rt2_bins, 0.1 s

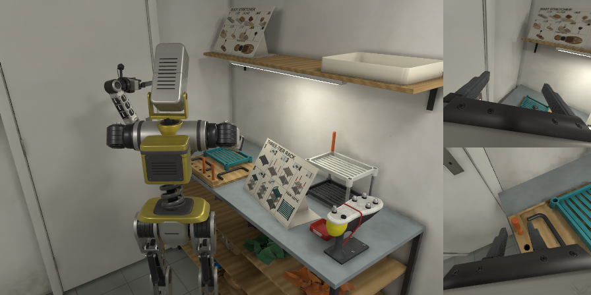R 636 28 135, 68 29 -67, 39 -92 0, 42. L 490 220 575, 90 -43 -7, -43 -90 -7, 110. Base. Camera -1224 -275 914, 92 5 -38, 4 -100 -3

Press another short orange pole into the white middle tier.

0 135 131 121 128 128 128 158 128 128 128 128 128 128 0 128 128 128
